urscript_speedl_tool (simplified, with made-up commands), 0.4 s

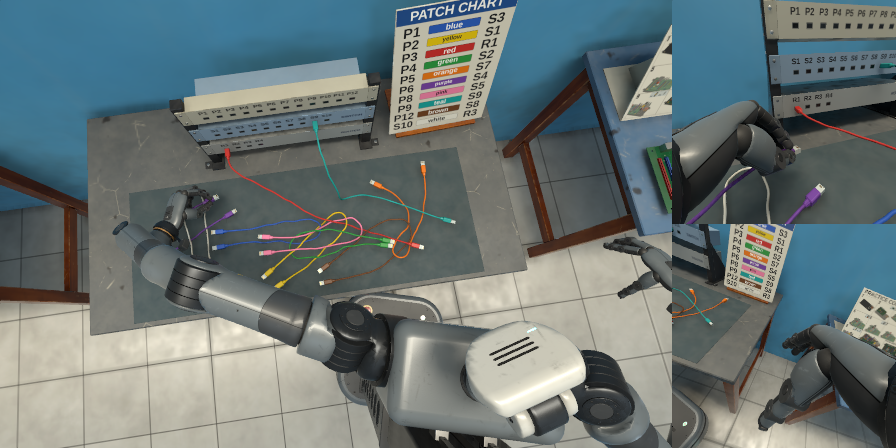R 678 972 100, -30 95 -3, -6 2 100, 96, tips 17 -13 122, 29 106 123, 6 107 125, -18 107 121. L -373 1102 310, 55 76 36, 20 30 -93, 2, tips 19 -37 123, 24 -53 123, 6 -58 125, -14 -43 57. Base. Camera 1196, 0 98 21, 100 0 0

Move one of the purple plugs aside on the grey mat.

right: speedl(in_tool([0.000, 0.000, 0.000, 0.00, 0.00, 0.00]), a=5)
right: rq_move(0)
right: set_thumb([0.000, 0.000, 0.000])
right: set_index([0.000, 0.000, 0.000])
right: set_middle([0.000, 0.000, 0.000])
right: set_ring([0.000, 0.000, 0.000])
left: speedl(in_tool([-0.116, -0.006, -0.111, 0.39, -0.15, -0.47]), a=5)
left: rq_move(255)
left: set_thumb([-0.001, 0.009, 0.003])
left: set_index([0.002, -0.008, 0.005])
left: set_middle([0.000, -0.001, 0.001])
left: set_ring([0.000, 0.000, 0.000])
set_base([0.000, 0.000, 0.000])
